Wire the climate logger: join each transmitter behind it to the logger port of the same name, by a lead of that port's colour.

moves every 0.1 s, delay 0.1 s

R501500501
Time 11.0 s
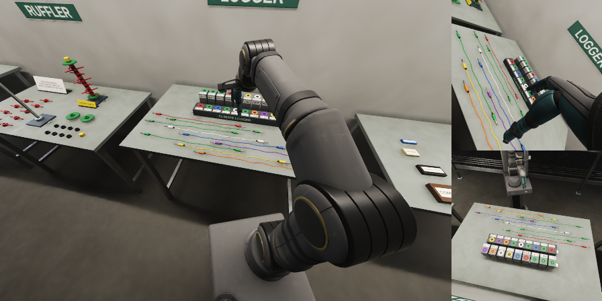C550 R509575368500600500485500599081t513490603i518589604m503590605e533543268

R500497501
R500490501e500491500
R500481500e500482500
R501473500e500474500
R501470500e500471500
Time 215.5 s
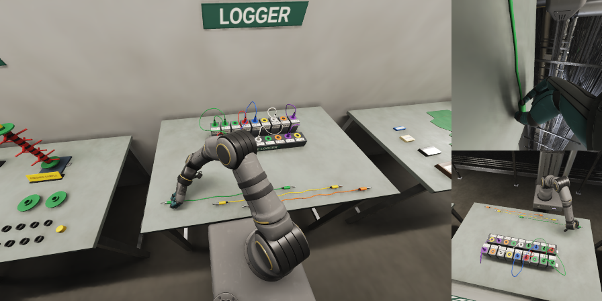C550 R439668320430571491512500401012t512522604i512557605m506536562e506574318

Rt501503501i501494500
Ri501494500
Rt501504500i501493499
Rt501506500i501492500
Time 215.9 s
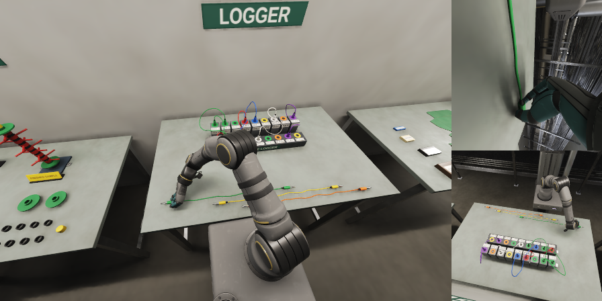C550 R439668320430571491512500401008t512525605i512555606m506536562e506574319

Ri501492500
Rt500505500i501491499
Rt501504498i502491497
Rt501508497i502486495m500500499
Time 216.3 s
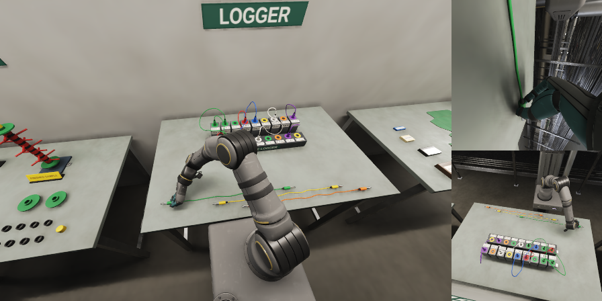C550 R439668320430571491512500401003t512529605i513552607m506536562e506574318

Rt502513495i503482493m500500497
Rt501514495i503482493
Rm500500497
Rm500500497
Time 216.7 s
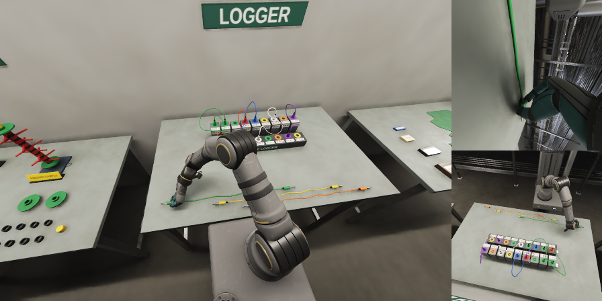C550 R439668320430571491512499401001t513530604i513551606m506536559e506574319

hold
Rm500500497
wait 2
R505495505m500500498
R511486510501500500500
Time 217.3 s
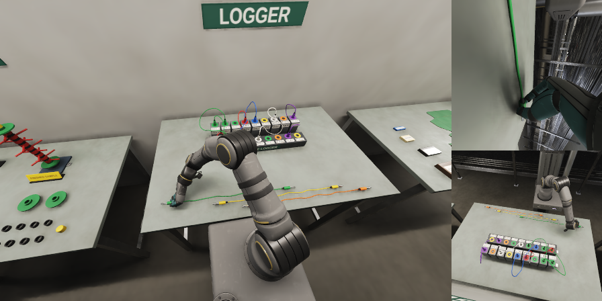C550 R439668320430571491512499401001t512530604i513551606m506537555e506574319

R520473516503498499500
R528463520506495498500t501509497i502487496m500501499
R533460524510490497500t501506498i501491497
R535463526514486495500t501507498i501490497
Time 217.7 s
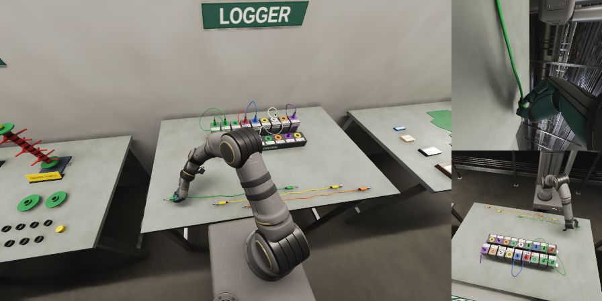C550 R444662323431572492514502401002t512529604i513550606m506537553e510569316

R537468527516484494500t502510497i502489497
R537472528518483493500t502512496i502488496
R539477529518483493500t501513496i502487496
R540480529518482493500t501514496i502485495
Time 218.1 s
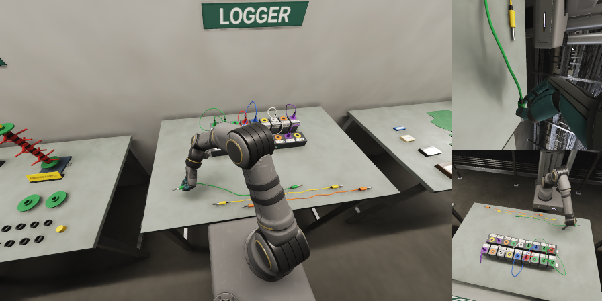C550 R455651332436577493530517406003t513528604i513550606m506538553e513561310

R540482530518482493500t502515495i503484494
R541483530519482493500
R541484530519482493500
R541485529519483493500
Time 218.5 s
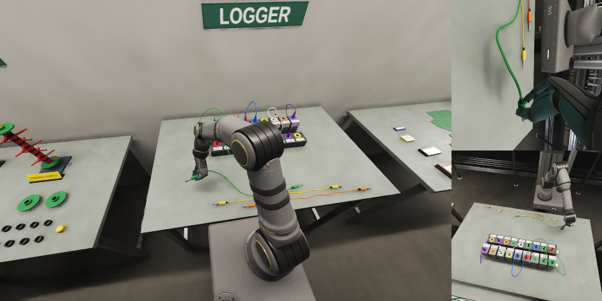C550 R467646341443582498549532419002t513529605i514549606m506538553e516557306

R541485529518483493500
R541485529518483493500
R541485530518482493500t501513496i501487495
R541485530519482493500t501511497i501488496
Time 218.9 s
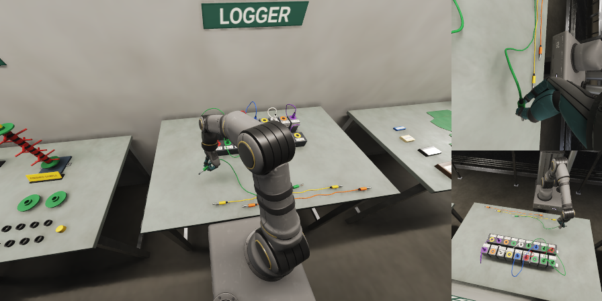C550 R480641350449586504565542437002t513529605i514549606m506538553e519553301

R542485530519482493500t502513496i502486495
R541485529519483493500t501510497i501491497
R542485529518483493500t501508498i501492498
R541485529518483493500
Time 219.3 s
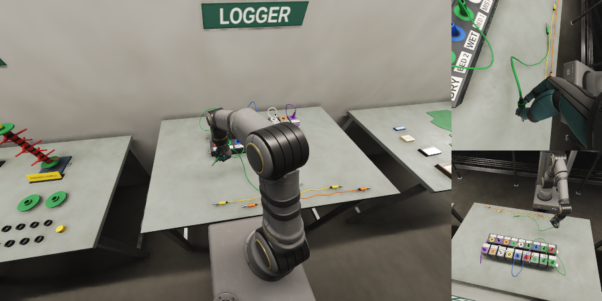C550 R494637360453588513578547460003t513528605i513550606m506538553e522550297

R542485530519483493500m500500501
R541485530519482493500
R542485529519482493500i502490497
R541485529519482493500i502491497
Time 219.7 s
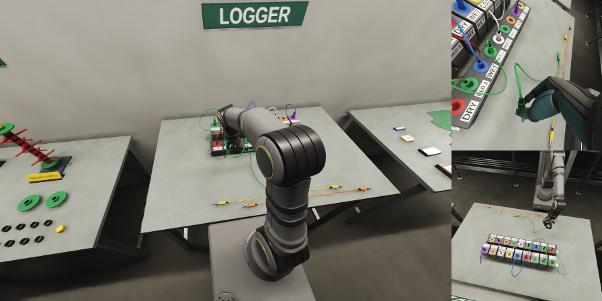C550 R506632369457587522587547485003t513529605i513550607m506538554e526547292

R542485529519483493500t501509497i502489496
R542486529518483493500i501491497
R542487529518483493500
R542488530519483493500t501508498
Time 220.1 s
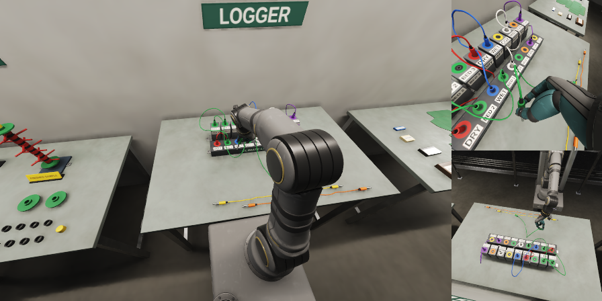C550 R519628379458585531591540512003t513528605i513550606m506538554e529546288

R543490530519483493500t500509497
R543492530519483494500t501510497i502489497
R543495530519482494500t501512496i502488496
R543498530518482494500t501513496i502486495m500500499
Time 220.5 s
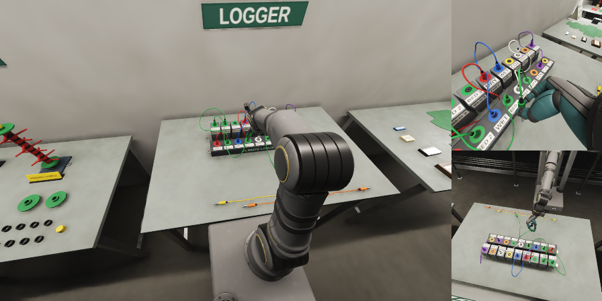C550 R532624388457581540589529536003t513529605i513550606m506538554e531545288

R541501529518484493500t501514495i502485494
R539503527517485493500t502515495i503484494
R540507527516486494500t501515495
R544512530515487495500
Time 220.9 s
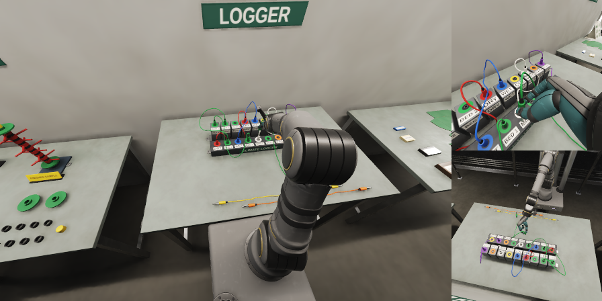C550 R545624398454576546581515556002t513529605i513549606m506538553e537547292

R545518531514489496500
R540526527
R529531520506496499500
R517530511
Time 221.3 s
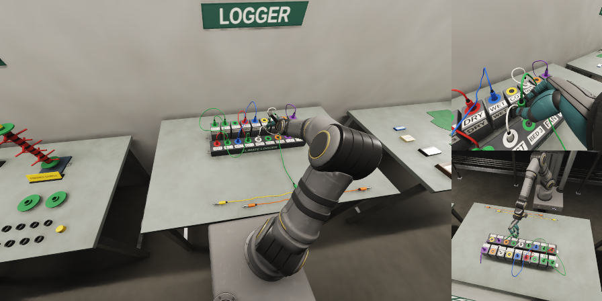C550 R558629407452572550574502567002t513529605i515550606m506538553e555554299

R508524505t502511497i501489496
Rt502507498i500492498
Rt502508498
Rm500500501
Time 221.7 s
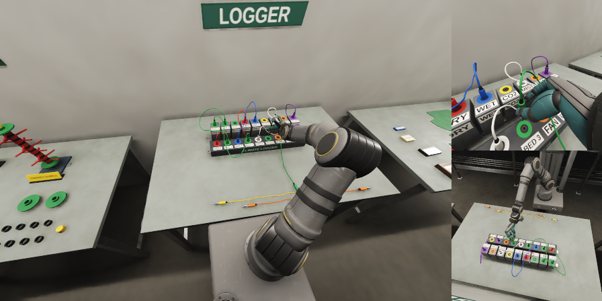C550 R562638409452571551573500569003t513528605i514550606m506538553e561560303

hold
hold
R501508499
R502515498
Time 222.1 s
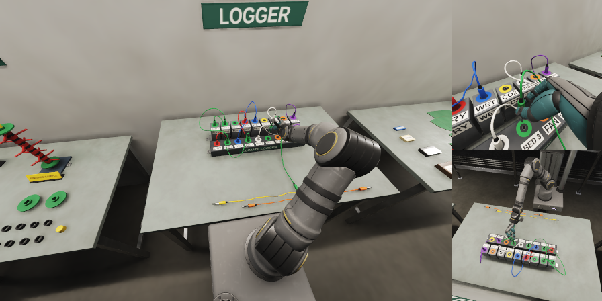C550 R562638409452571551573500569003t514529605i513550607m506538554e561560304

R502520498
R502519499
R501515500
R501511500
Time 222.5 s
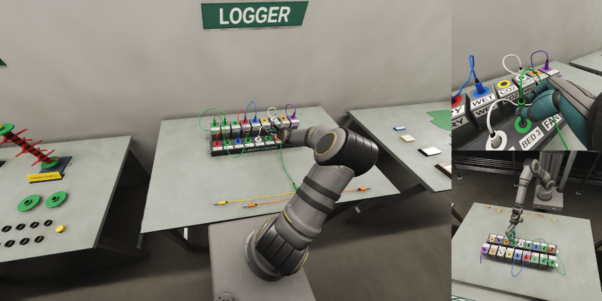C550 R562643409452571551573500569003t514529605i513550607m506538554e563562305

R500509500
R500507500
R500505500
hold
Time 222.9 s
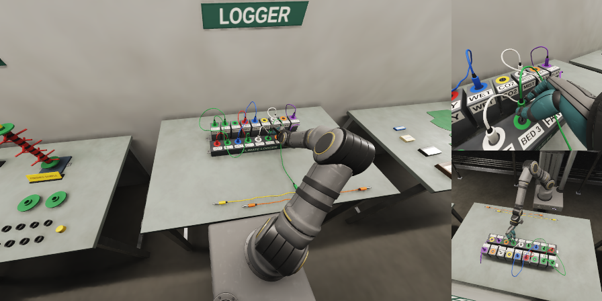C550 R563646409452571551573500569003t514529605i513550607m506538554e563563307

hold
hold
hold
R499501500t501513496i502486495m499500501
R499503500t501519493i503480492
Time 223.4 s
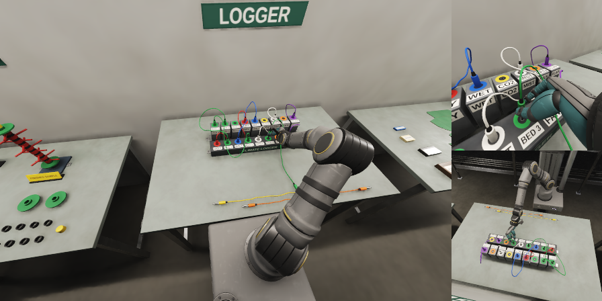C550 R563647409452571551573500569003t514529605i513550607m506538554e563564307

R499506499t502521491i504478490m500500499
R499508500
R499510500i503479491
R499512500t503523491i505477490
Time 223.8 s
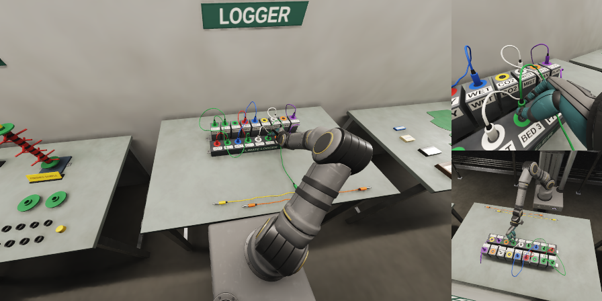C550 R562649409452571551573500569002t513529604i513549606m506538553e563564308

R499514499t503526488i505473487
R499514500t504530485i506470484
R499517499t504533482i507467481
R499519500t504536479i507464477
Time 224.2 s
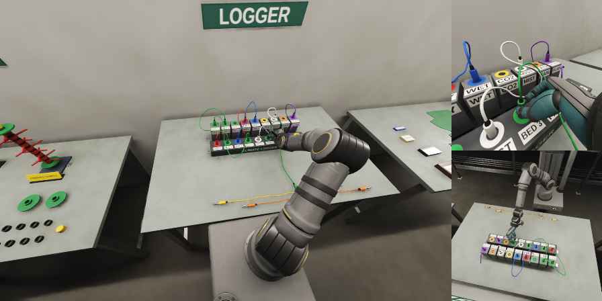C550 R562651409452571552573499569001t514530604i514549606m506538553e564566310

R498518500t505538476i509461473
R498515500m500500499
hold
R499512500t502530484i506467481
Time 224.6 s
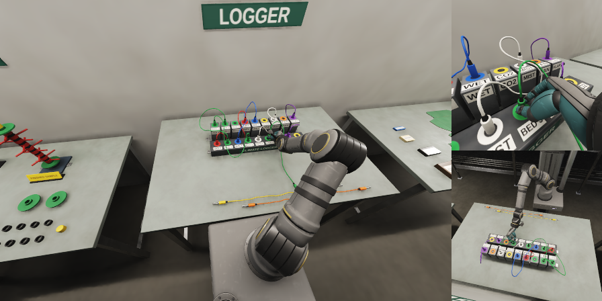C550 R562654410452570553573499568000t515531604i514550606m506538553e565568311

R499508500t500511496i502488496m500500501
R499503501t499500500i500501500m500500501
R499502501t498499500i499501500
Rt498498500i499501499
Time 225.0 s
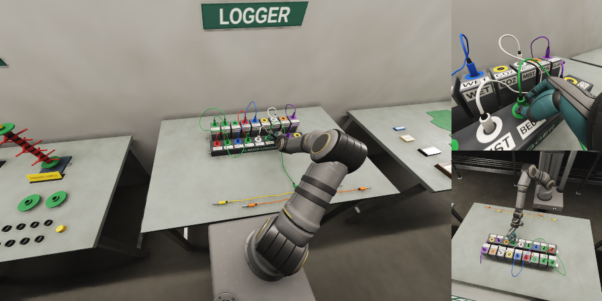C550 R562655409452571552573500569003t516529604i514552607m506538553e565568311

R500498501500500500500t499498500
Rt499495500i499505499m500500501
R500499500t499492500i499507499m500498503
Rt499494500i500505499m500499503
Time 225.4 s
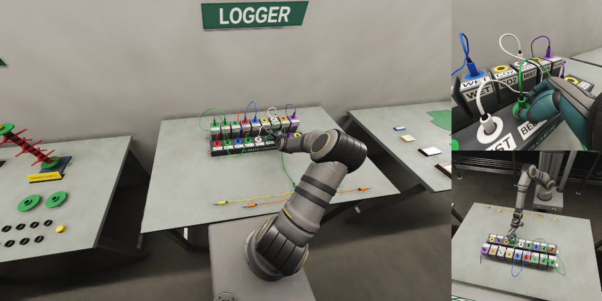C550 R562655409452571551573500569009t514525604i513555606m506538554e565568311

Rt499497500i500502500m500499506
R501499499
R507493494i499499500m499500505
R514484487i500499500
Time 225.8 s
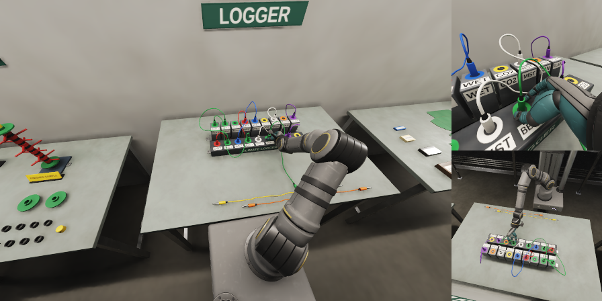C550 R562655409452571551573500569014t513521604i513559605m506536560e565568310

R521471480499500499500i500499500
R523460477497500498500
R521457479492501493500
R516460483486501489500
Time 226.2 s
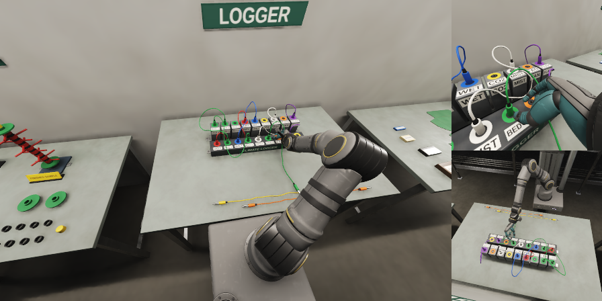C550 R568646403453572551573500568014t513521604i513558605m505536562e567563303

R511466484482502486500
R510471482480502485500
R510478478480503484500
R510485475480503484500
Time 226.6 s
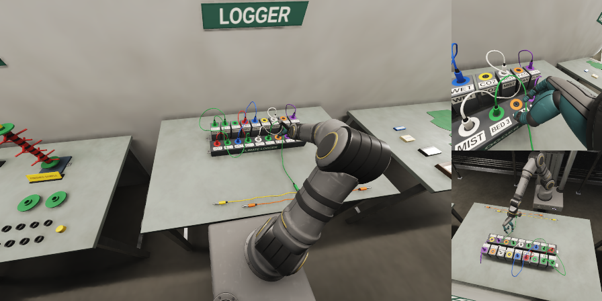C550 R573636397465586536574502567014t513521604i513558605m505536562e557554297

R510492473480503484500e473490494
R510498472480502484500
R510503471479502483500
R509506471479502483500
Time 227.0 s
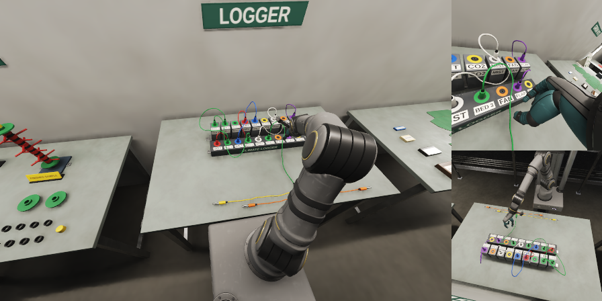C550 R576634387481597517576503564014t513521604i513558605m505536562e547550296

R508508472479503483500
R508509472480503483500
R508510472480503483500
R508511472479502484500
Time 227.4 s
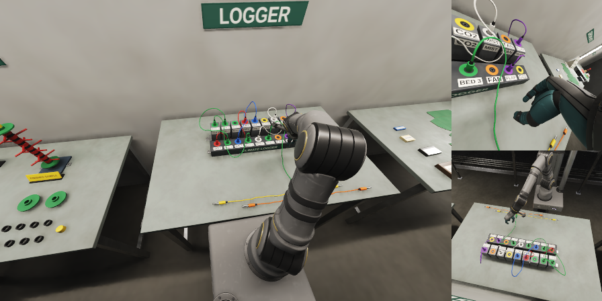C550 R579636377500600495579503562014t513521604i513558605m505536562e543549296

R508511472479502484500
R508510472479502484500
R508510471479503483500
R508510471480503483500
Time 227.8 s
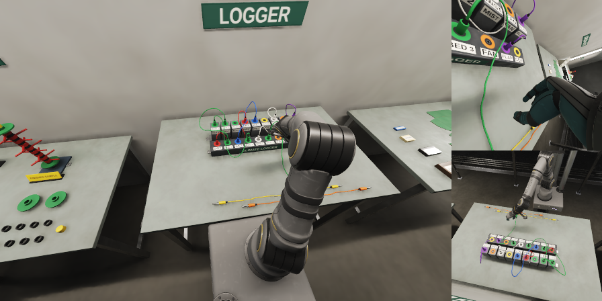C550 R583640368516595473581503559014t513521604i513558605m505536562e541550299

R508509471480502483500
R508509471480502484500
R508508469480502485500
R509507467482502486500
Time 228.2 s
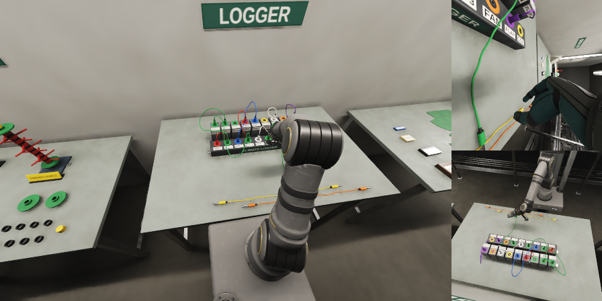C550 R586642358531582453583501556014t513521604i513558605m505536562e540552303

R509505469487502490500
R508502473492501494500
R506501482
R503500490
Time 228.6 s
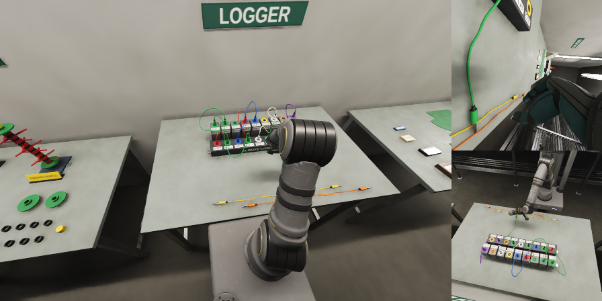C550 R588644348538571441584500555014t513521604i513558605m505536562e539553305

hold
hold
hold
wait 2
R499508498500504500500
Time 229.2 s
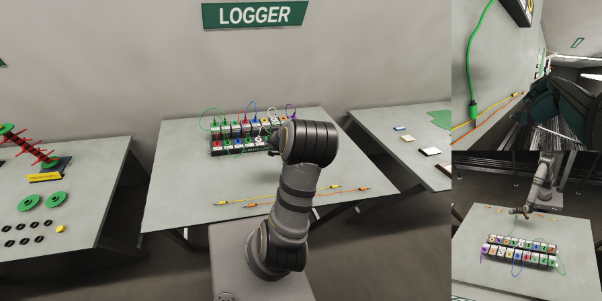C550 R589644346539571441584500555014t513521604i513558605m505536562e539553304

R497517494500508500500
R496527491500513500500
R495532489500516500500e507518524
R494535488500518500500
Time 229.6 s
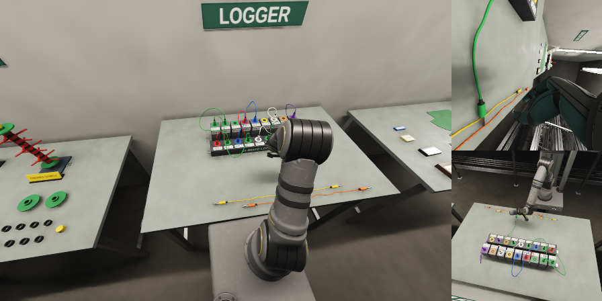C550 R588649344533571438588500547014t513521604i513558605m505536562e539555307

R494537487500519500500
R495537489500517500500
R496537491500514500500
R497532494500509500500
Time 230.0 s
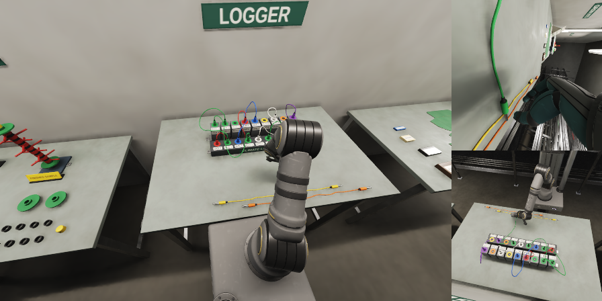C550 R585660340521571432596500529014t513521604i513558605m505536562e541562315

R498525496
R499516498
hold
hold
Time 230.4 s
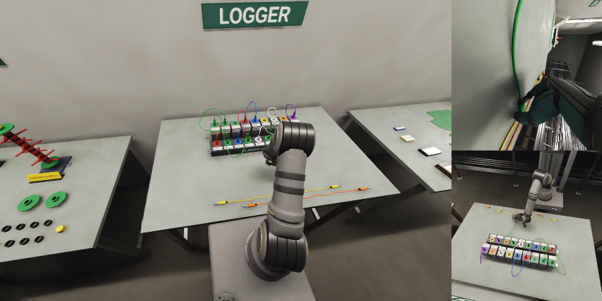C550 R585668339517570431597500523014t513521604i513558605m505536562e542568320

Rt500502500i500497500
Rt500504500i500495500
Rt501504500
Rt501504500i501494500
Rt501504500i501493499
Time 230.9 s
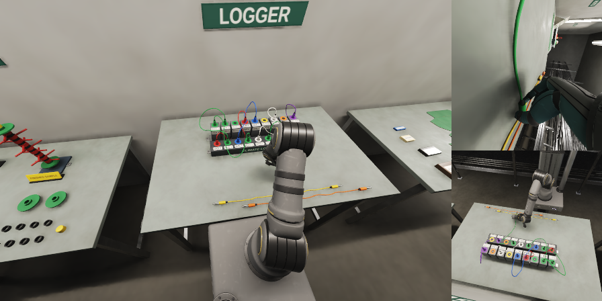C550 R585668339517571431597499523011t512523604i512557606m505536562e542568321

Ri501492499
Rt501504500i501492499
Rt501504500
Rt500504500i501492499
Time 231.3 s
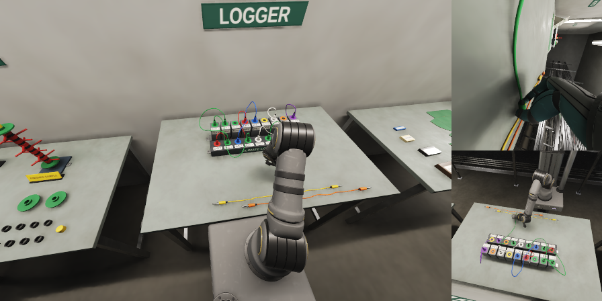C550 R585668339517570431597499523006t512527604i513554606m505536562e542568321

Rt500501500i501492499
Rt501503499i501493498
Rt501508497i502488496m500500498
Rt502513496i503484494m501500497
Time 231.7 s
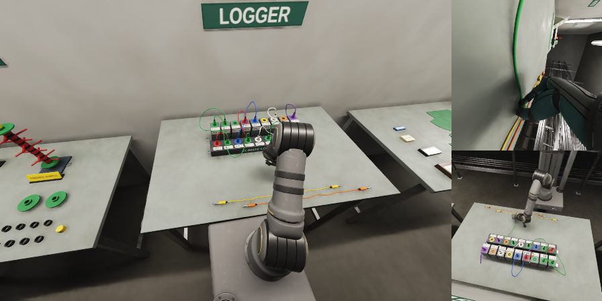C550 R585668339517570431597499523003t512528605i513552607m505536562e542568321

Rt502513496i503484494
Ri503484494m500500497
Rt501512496m500500497
hold
Rm500500497
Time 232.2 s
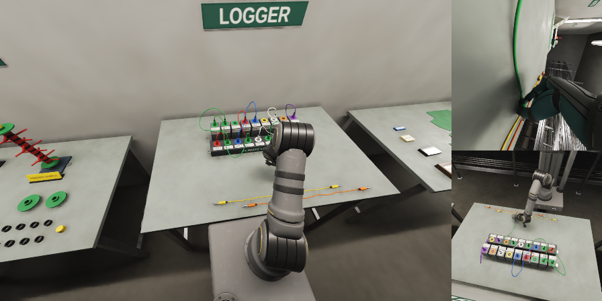C550 R585668339517570431597499523001t513530604i513551606m505536558e542568321

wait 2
R497494503m500500498
R493485508
R488471515502498503500
R483460521504496505500t501508497i501488496m500501499
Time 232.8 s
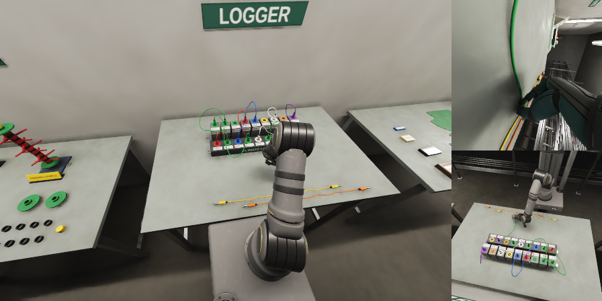C550 R584667340517571431597500524001t513530604i514551606m506537554e542567320

R479456526508493510500t501505499i501492498
R476456529510491513500t501506498i501491497
R475458532512489516500t501509497i502490497
R473461534514489518500t501508498i501492498
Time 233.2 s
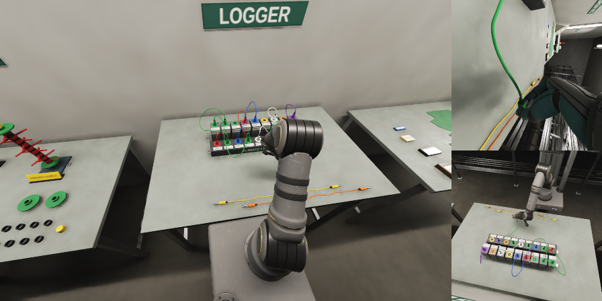C550 R578655347515576437595506530003t513528605i513550606m506537553e540559313

R472463536514489519500t501507498i501493498m500500501
R470465538515490519500
R470467539515491519500
R469468540516492518500m500500501
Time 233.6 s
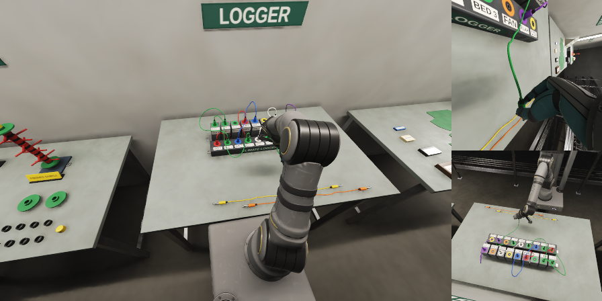C550 R569643359505587451589519542003t513529604i513551606m506537554e539553304

R469467541517493518500
R468467541518494518500
R468467541519496518500
R468467541519497518500t501508498
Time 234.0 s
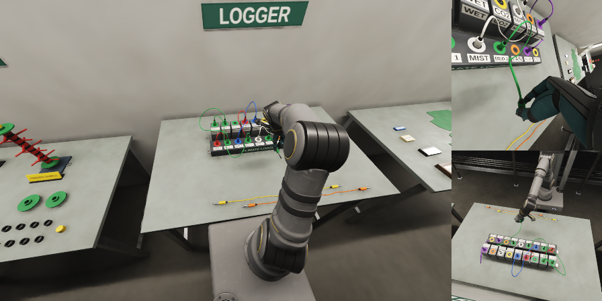C550 R559633372491594467580527554003t513529604i513551606m506537555e539550299

R468467542520498517500
R468467542521499516500t501507498
R468468541522500514500t500508498i501491497
R467470541522501513500t501509497i502489496m500500499
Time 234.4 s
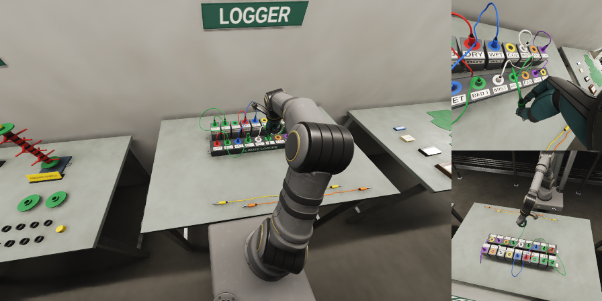C550 R548623386474596487574528562003t513529604i513551606m506537555e540550298

R466474541523502512500t501511496i502488496
R466478542524502511500t501512496i502487496e500502504
R465484542524503510500t501514495i502486495m500500499
R465490543524503509500
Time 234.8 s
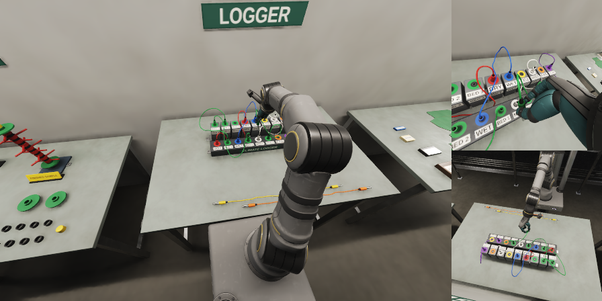C550 R537614399462592510571522567002t513529604i513550606m506537554e539550298

R465496543525503508500
R465502543525503507500
R464511544524503507500
R463519543522502506500
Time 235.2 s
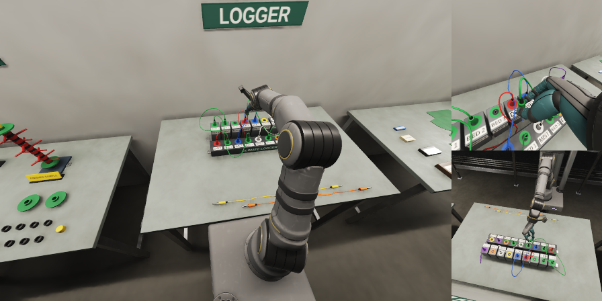C550 R526612414455582535572510569002t513529604i513550606m506537553e537552302

R467528537516501504500
R474534529
R484532518
R493527509
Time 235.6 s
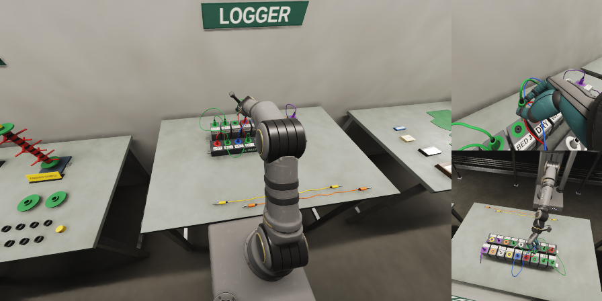C550 R516619427452572550573501568002t513529604i513550606m506537553e527558311

R498517503t501510497i502489496
R500509501t500506499i501493498
Rt500506498m500500501
hold
